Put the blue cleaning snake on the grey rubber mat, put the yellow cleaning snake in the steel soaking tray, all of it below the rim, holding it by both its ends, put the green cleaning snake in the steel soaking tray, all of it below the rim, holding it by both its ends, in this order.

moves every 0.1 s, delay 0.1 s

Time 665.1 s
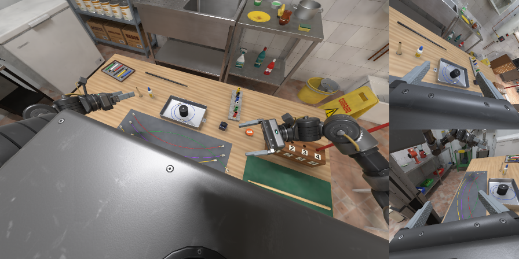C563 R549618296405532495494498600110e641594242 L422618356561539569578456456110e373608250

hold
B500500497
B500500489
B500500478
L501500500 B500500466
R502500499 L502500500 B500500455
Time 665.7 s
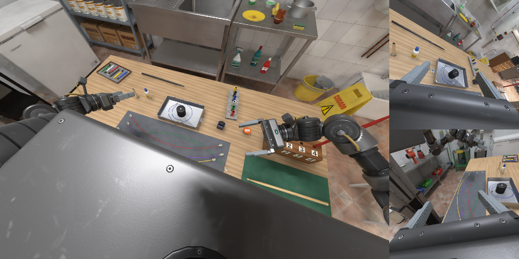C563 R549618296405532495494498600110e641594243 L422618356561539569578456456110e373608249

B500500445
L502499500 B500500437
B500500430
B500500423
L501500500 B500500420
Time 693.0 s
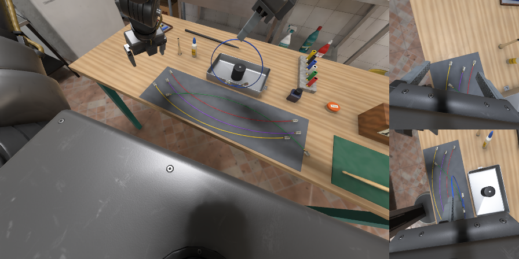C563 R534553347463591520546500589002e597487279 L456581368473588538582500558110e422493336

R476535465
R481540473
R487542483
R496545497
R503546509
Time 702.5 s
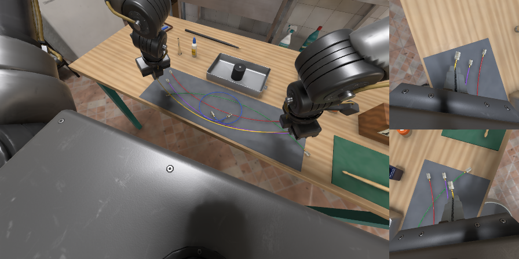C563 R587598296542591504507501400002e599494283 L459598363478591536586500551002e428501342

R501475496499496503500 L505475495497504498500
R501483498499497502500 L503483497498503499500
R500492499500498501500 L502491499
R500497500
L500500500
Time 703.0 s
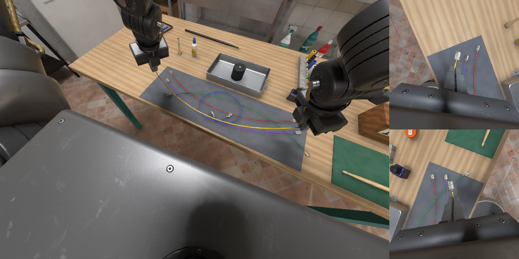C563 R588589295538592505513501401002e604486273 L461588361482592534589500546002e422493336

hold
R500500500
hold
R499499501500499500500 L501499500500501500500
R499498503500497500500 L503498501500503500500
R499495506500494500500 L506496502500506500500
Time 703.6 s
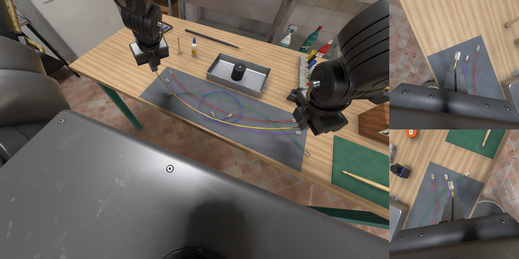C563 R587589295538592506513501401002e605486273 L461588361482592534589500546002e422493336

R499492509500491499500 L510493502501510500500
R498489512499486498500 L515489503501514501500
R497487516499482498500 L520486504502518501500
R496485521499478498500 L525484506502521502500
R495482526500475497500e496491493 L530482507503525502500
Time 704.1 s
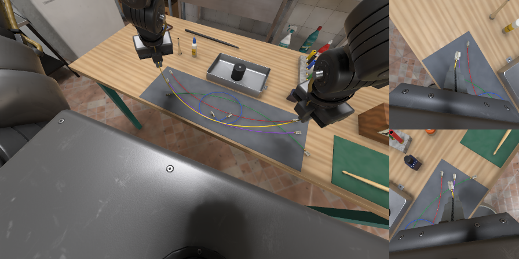C563 R587584301538592512534499406002e604484271 L468584363489592538597501526002e423491335

R493480531500472496500e495490493 L534480509503528502500
R491479534500471496500 L536479510503530502500
R490479538500470496500 L538479511503530502500e505494497
R490479540500469496500 L541480513503531502500e507495498
R490480542500470496500 L543480514504530502500e508497499
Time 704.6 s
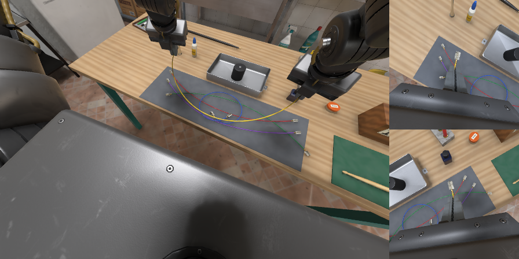C563 R583574317534590529573494432002e603480268 L485574367505590544598505479002e426488334

R489481544501469496500 L545481516504531502500e509500502
R488481546502469496500 L546481517505531501500e511501503
R487481547502469495500 L547482518505531501500
R487482547502470495500 L547482518505530501500
R486483548502469495500 L548482518505530501500
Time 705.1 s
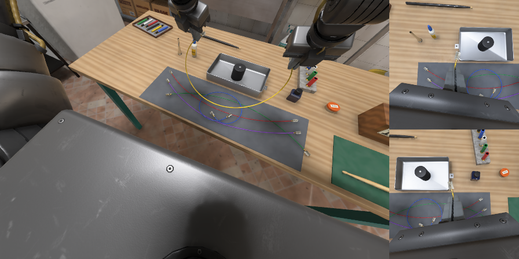C563 R577565339521587544596488476002e603481269 L507565375524587543574512434002e431488334

R487484548503469496500e500507507 L548483519506530500500
R487485547504469496500 L548485519506531500500
R489486545504470496500 L546486519506531500500
R488488543504470496500 L544488518506531499500
R489491541504469496500 L542490517506530498500
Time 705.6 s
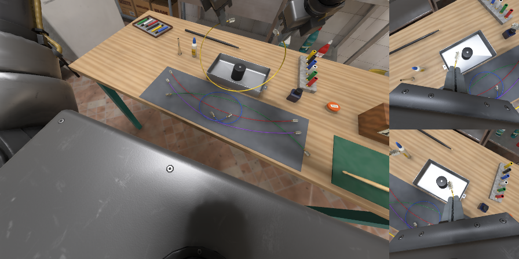C563 R571557361503584554595481525002e603484273 L530557385543584533533520408002e441490338

R489493538504470497500 L538492516505529498500
R490494533504472497500 L534493515504527499500
R491495528504475498500 L530495513504525499500
R493497523503479498500 L524497510504521499500
R495498518502483499500 L519497507503517498500
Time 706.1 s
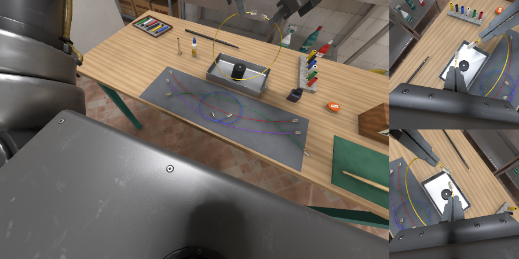C563 R566554378481581556573473563002e602491279 L546554392556581516489526404002e454496340

R496498513502488499500 L513498505502512499500
R497498509502492499500 L509498504501508499500
R498499505501495499500 L506499502501505500500
R499499502
hold
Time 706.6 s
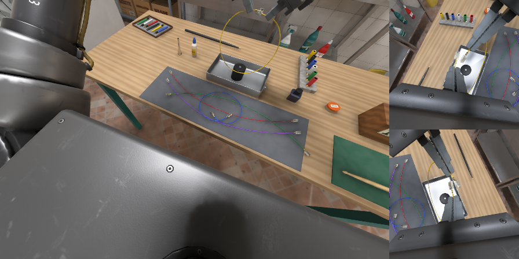C563 R565553383474580554561471574002e600494283 L552553394559580509474529408002e462499341

hold
hold
hold
hold
R501507502 L501506502
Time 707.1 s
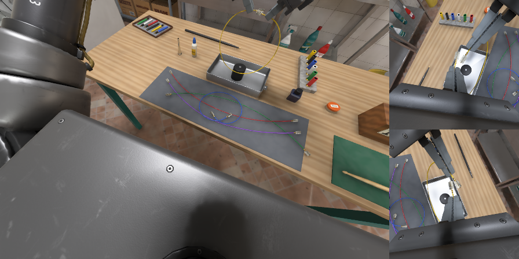C563 R564553383474580554561471574002e600494283 L552553394559580509474529408002e462499341

R503515504 L502515505
R505529508 L505529509
R507540511500500501500 L507540514
R509551514 L509550517499500499500
R509555516501499502500 L510555518499500498500
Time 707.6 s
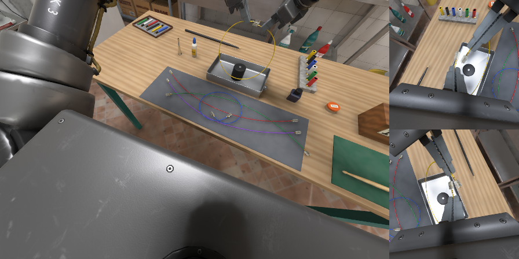C563 R566565386473580554561471574002e601500286 L554565398559580509474529408002e465505344

R508557515502499502500 L509558516499501497500
R506556513502498503500 L507556513499501496500
R504553509502498504500 L505553509498502496500
R502550506502498505500e506537509 L504550505498502496500
R502546503501498504500e505535507 L503547503497502498500
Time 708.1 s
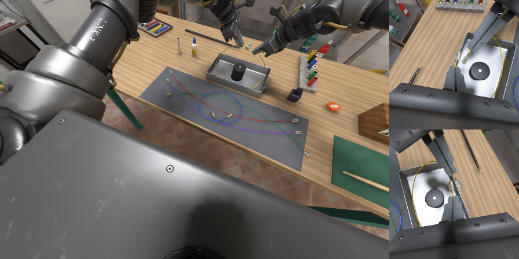C563 R569592392468577554560472575002e604520293 L558592404563577505473528408002e471526349

R501543502499498503500e502536507 L501543502497502499500
R500539501497498501500e496532508 L500539501498502502500
R501535501496499499500e488526510 L499535501499501504500
R503527501496499496500e487518508 L498527501500500506500
R506520501496500495500e487513507 L494520502501500506500
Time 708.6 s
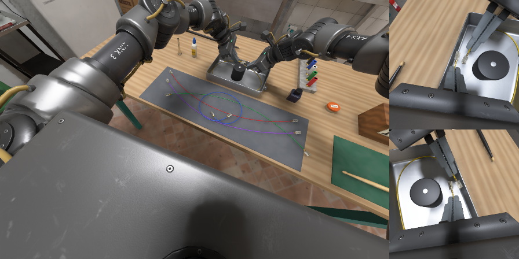C563 R570612394465579551559477577002e603535297 L558612405562579500470524408002e477542349

R509512500497500495500 L492512502502500506500
R510508499497500496500 L491508501502501504500
R509503499 L493503501502501503500
R506501499499500498500 L493501501
L496500500501500501500
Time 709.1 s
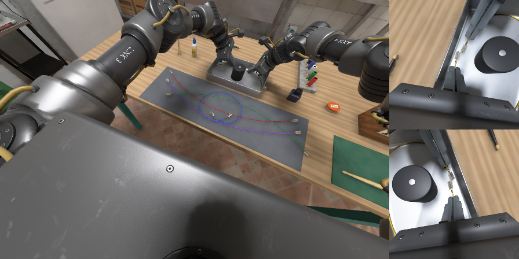C563 R574617394469583547557476579002e599539299 L555617406556583502467524409002e480545348

hold
hold
hold
R500499500500499500512 L500499500500500500512
hold
hold
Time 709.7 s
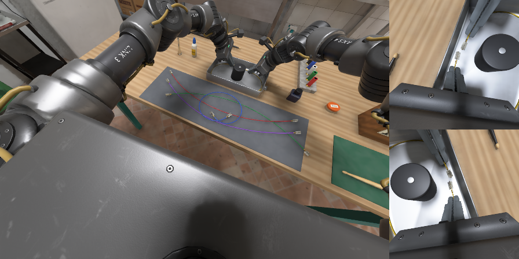C563 R575617394470583546556476579008e599539299 L554617406556583502467524409002e479544349

R500500500
hold
hold
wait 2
R501499499501498499500 L500500499502503500500
R501499499503494496500 L500500499505507500500
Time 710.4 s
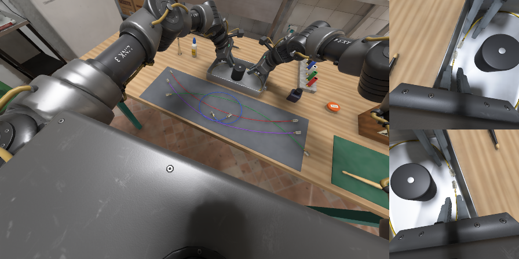C563 R575617394470583546556476579014e599539299 L554617406556583502467524409014e479544349

R501499499505487492500e502500499 L500499499509513501500e502501501
R499499499507482489500 L499499500512518501500
R499499499508478487500e502500499 L499499499515522501500
R500498499508476486500 L498499499517523502500
R500498499508476485500e500499500 L499498499517524502500
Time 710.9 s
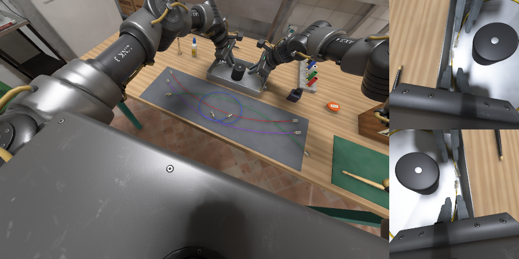C563 R575617393471583547533463586014e600538299 L554617406555583502448537423014e478543349

R500497498508476485500 L499497499517524501500
R499494497508478487500 L498494499515522501500
R500489496507482489500 L497488498513518501500
R499477494505490493500 L495477496508511500500
R499469491 L493469493504504499500
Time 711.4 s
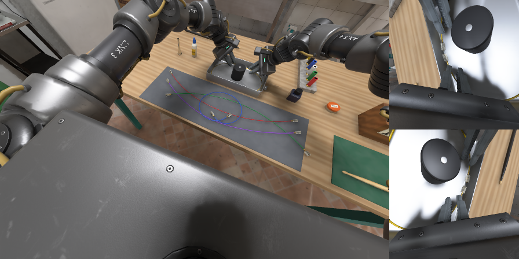C563 R575614392472583548490448585014e600535298 L553614406555584504424551460014e477538349

R499468491501501500500 L492469494500499499500
R499476493500502501500 L495476495499498499500e487482501
R500488496 L498488497e493493501
R501496499500501501500 L500496500499499500500
R499500500 L499501500
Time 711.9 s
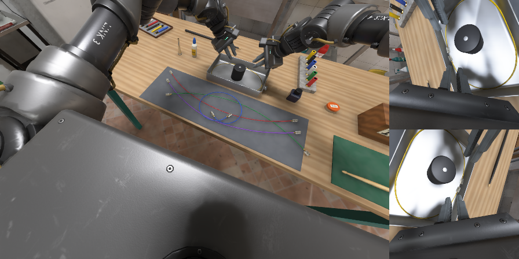C563 R575603389473583549488446584014e604525295 L551603404556583506424554463014e470527350

L500500500
hold
R500500500
L500500500500499500500
R501499499499502501500 L498498499499497500500
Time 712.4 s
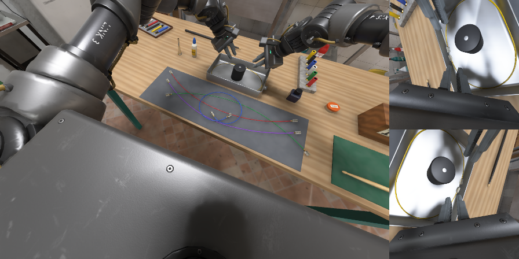C563 R574603389473583550489446583014e605525295 L550603404556583505424553462014e470527350

R501497496499504501503 L495496497498495500503
R501493492498507502500e509497494 L490492495496491500500
R502491489498510504500e511494493 L485488494494486500504
R503488485496515506500e513490490 L481483492492480500500e472484502
R504485482495518506500e513486489 L477481489490475500503e467484502
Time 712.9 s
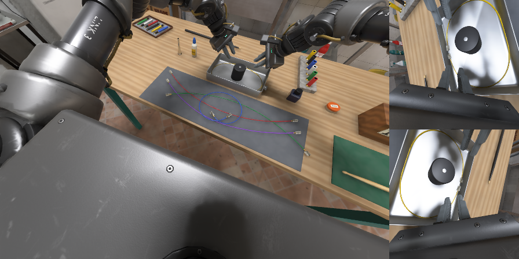C563 R575601387475583550497448585017e607523293 L547600402555583508429551451018e465523350

R505483480495521507500e514486488 L475479487489473500500
R505483479495521507504 L473479487488472500500
R504484479494522507500 L473480487488471500500
R504484479494522508500 L474481488488471500503
R504485479494521508500 L476485488490471499500
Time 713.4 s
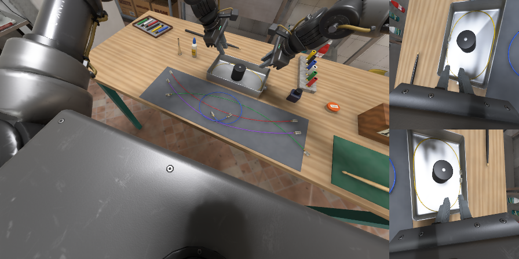C563 R577593377482585550532457584021e613517287 L535591396550585516460539417021e449515350

R506485479495521507503 L479489489491471498500
R506487479495522507500 L481495489492470497500
R505490479496522507500 L482498490494470496500
R506494479497522507500 L483501491495470495500
R507497479498522507500 L484502490495470495500
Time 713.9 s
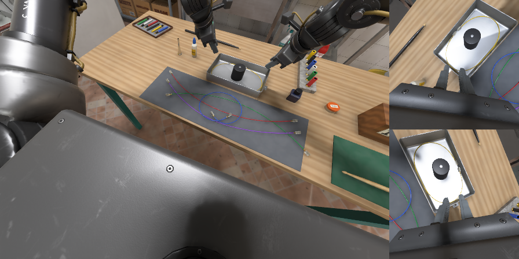C563 R580587367489587549565469569024e618512282 L525586391543586527507527404024e439512349

R509500479499522507500 L485503490495469495500
R509502479499522507500 L485504490496469496500e500495498
R509504479499523507500 L484504491496469495500e503495498
R509504479500523506500 L484504490496469495500e505494498
R509504479500523506500 L483503490495469495500
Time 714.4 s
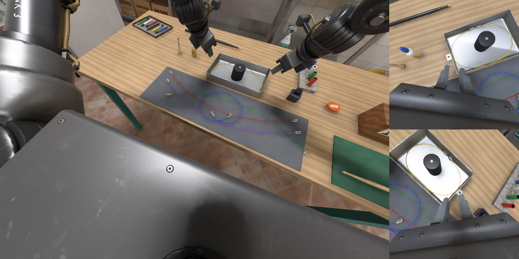C563 R583587357497587550589480540024e623511277 L517587387532585541556517419024e436511348

R509504479500522506500 L484503489496470496500
R509504479499522507500e504496494 L484503489496470496500
R509504479499522507500 L484504489496469495500
R509503478499523506500 L484504489496469495500
R509504478500523506500 L484505489496469496500e518489495
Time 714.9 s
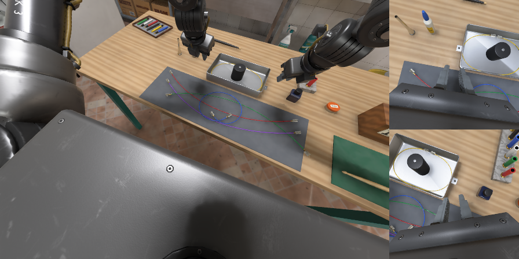C563 R588589347506587549599490504024e626510274 L509589382517586548590507456024e440509348

R509505479500523505500 L483506489497469497500e524480490
R509506479500523505500 L482506489498468498500e525481490
R509506479500523503500e494492502 L483507488499468499500e527485491
R509507478500523502503e489485502 L483508488499468499503e528489492
R509508479500524501500e484482504 L483509488499468500500e530488490
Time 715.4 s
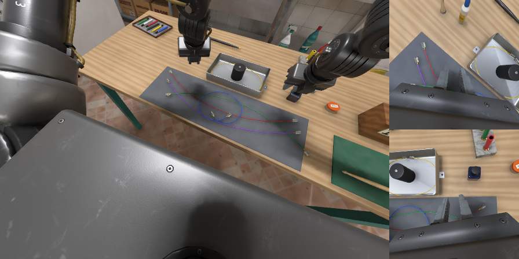C563 R592591337517588544594499466024e626509273 L501592376497588548600500507024e450502345

R509509479500524501500e480481506 L482508488500469500500e527491491
R509509479499524500500e480486508 L483508488500468500500e524496493
R509509479499523500500e483491509 L484508487500469500500e522496493
R509510478499524500500e481490509 L484509487500468500500e520500495
R509509478500524500500e481490508 L485508487500469500500e515504499
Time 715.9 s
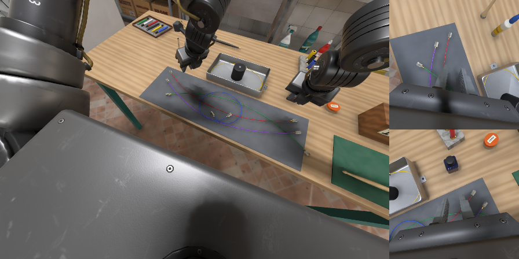C563 R597595327531588535574500433027e618502276 L493596370474588539583500556027e463499341

R509509478500524500500e484495508 L485509486499469500500e512505500
R508509478500524500503 L484509486499469500503e510503499
R508509478499524500500e489501508 L485509486500469500500e506505501
R508509478499523500500e485496507 L485509486500468500500
R507509479500523500500e487496506 L486508486500469500500
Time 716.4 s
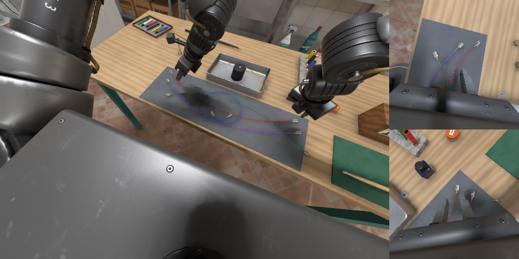C563 R601600316542588520541500409030e612500279 L485600364458588521543499590030e468500340

R506508479500522500500 L486508487500471500500e496508506
R505507483500519500500 L488507489500476500500e497503502
R505506486499515500500 L491505491500480500500e497501501
R504505490499511500500 L495503493499486500500e495502502
R502503493500507500500 L497502496499491500500
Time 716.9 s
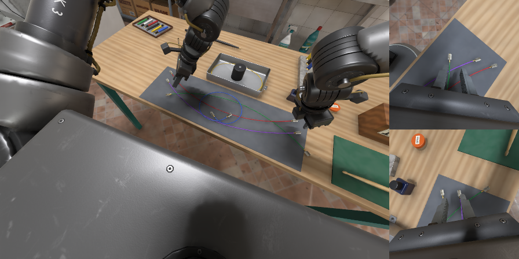C563 R604604307546588504509500400030e609500282 L479604358453588501500499600030e466503342

R501501496 L498501498500495500500
R500500499 L499500499
hold
hold
hold
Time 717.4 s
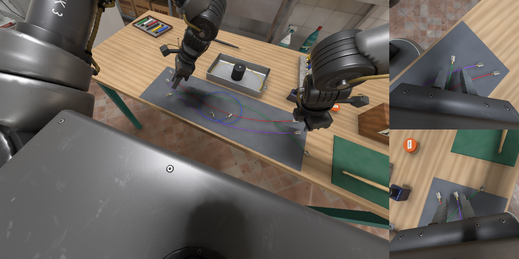C563 R605604305547588501503500400030e609501282 L478604357453588496491499600030e465504343

R502505499
R505512499500500500497
R509521498
R510526498
R508528498500500499500
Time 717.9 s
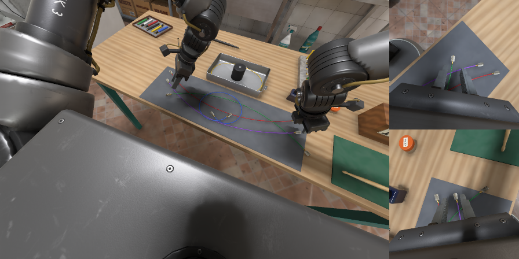C563 R607610305547588501503500400027e610504283 L478604357453588496491499600030e465504343

R505525499
R503518500
R501511500
hold
hold
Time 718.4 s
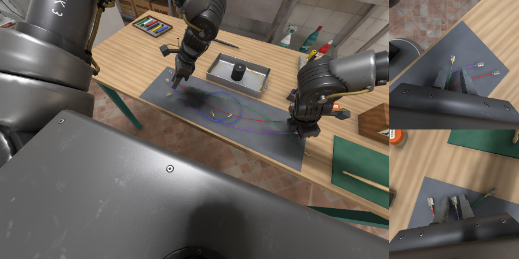C563 R609619305548588501503500400027e612513286 L478604357453588496491499600030e465504343

hold
R500502499500500501474
hold
L501500500
L500500500
hold
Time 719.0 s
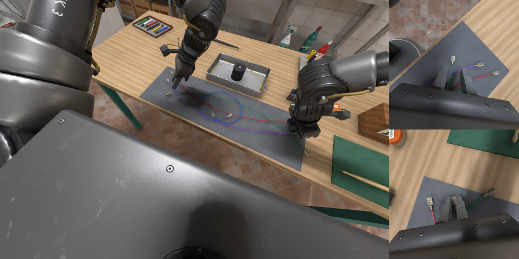C563 R609619304547588501503500400011e613513286 L479604357453588496491499600030e466504343

hold
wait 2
R500498501
R499493500500500500500
R498483499
R496475497500501500500e495478492
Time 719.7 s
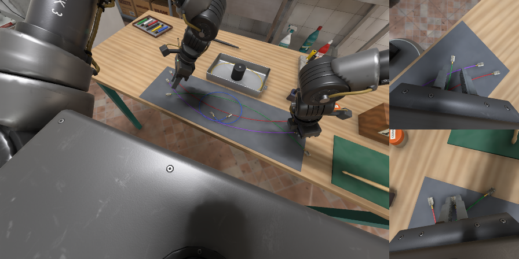C563 R609617304547588501503500400011e612512286 L478605356453588496491499600030e465504343

R495470493500504500500 L500500500
R493470489499507500500 L501500500
R490474482499511500500
R488480476500515500500
R486487469500519500500
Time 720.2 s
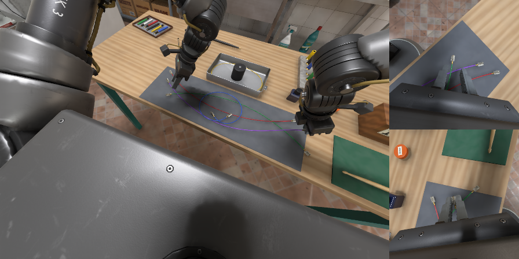C563 R605604299547588496492500400011e610501281 L479605357453588496491499600030e465504343

R486493466500521500500
R486500463499522500500e497497500
R488506464499522500500
R490512466499520500500
R492517470500517500500
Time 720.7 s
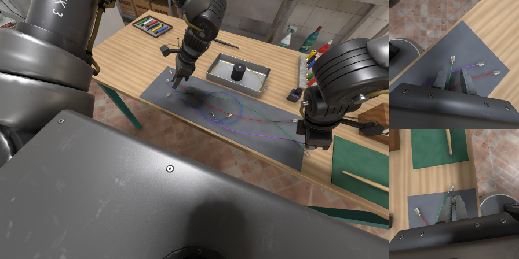C563 R599603282543588481459500409011e609498280 L479605357453588496491499600030e466504343

R495522478500512500500 L499500500
R498525485500508500500
R500525492500504500500
R501523496 L500500500
R501518498
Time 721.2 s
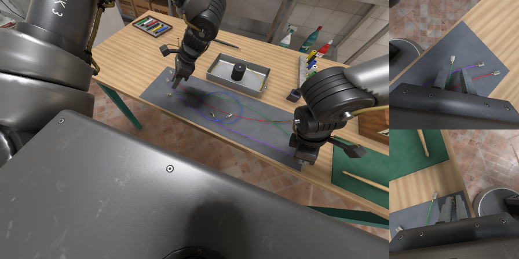C563 R597614274540588474445500417011e611508284 L478605357453588496491499600030e465504343

R501512500
R500506500
R500502500
hold
hold
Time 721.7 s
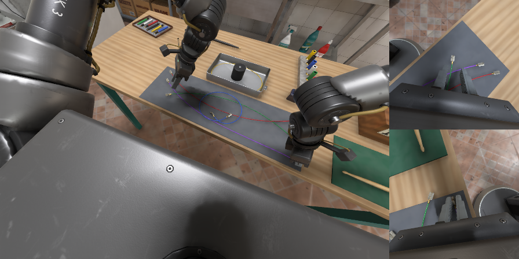C563 R598618274540588474445501417011e612513287 L478605357453588496491499600030e465504343

R500500500500500501514
hold
hold
hold
hold
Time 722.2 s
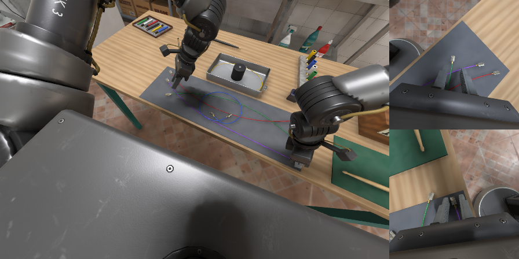C563 R598618274539588474445500417025e612513286 L478605357453588496491499600030e465504343

hold
R500496500
R500492500e497490497
R500486501500499500500
R500482504500497499500
R501478511500494500500
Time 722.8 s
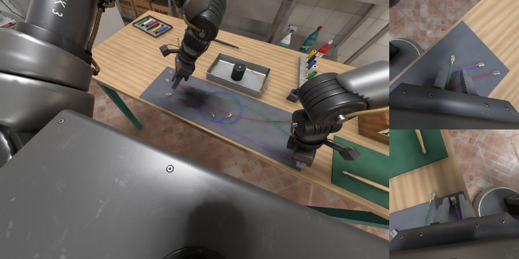C563 R598615274539588474445500416025e612510285 L478605357453588496491499600030e465504343

R502478519500491500500
R504481530499487500500
R504485540499484500500
R505491550500480500500e486493504
R506495555500478500503
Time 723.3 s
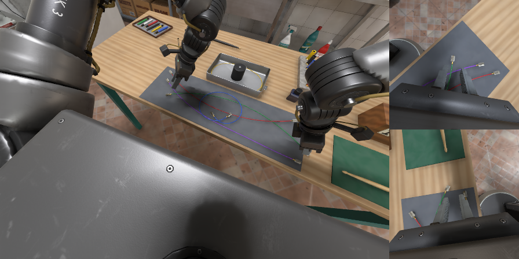C563 R599606285543588481460499408025e609502283 L478605357453588496491499600030e465504343

R506498558500476499500
R505499556501477500500
R505500548501480500500 L501500500
R504500538501485500500
R503500527501489499500
